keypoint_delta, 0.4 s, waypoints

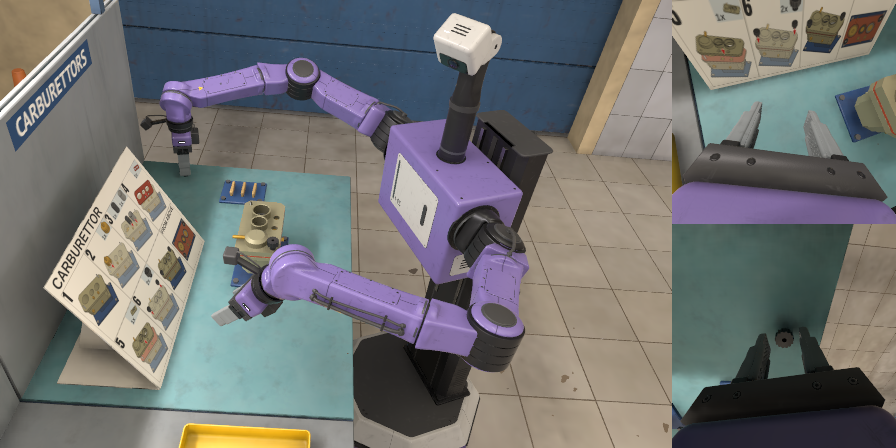R -353 896 1299, 0 100 0, -25 0 97, 42. L -135 815 717, -58 77 28, 44 0 90, 60. Base. Camera 929, 5 64 77, 100 -8 0

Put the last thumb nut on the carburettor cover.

R501505500499500500499500500 L500500500 B500500500
